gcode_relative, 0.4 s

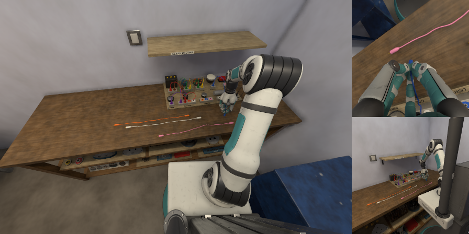R 521 -184 69, -29 -7 -96, 93 22 -29, 1, tips 0 -8 143, 9 -2 148, 5 7 146, -5 7 146, -8 -3 150. Base. Camera 15 184 723, 58 -2 -81, -3 -100 0

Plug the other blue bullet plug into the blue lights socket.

G91 G1 X7.3 Y2.2 Z-18.1 A-2.3 B9.0 C-0.9 S7.2
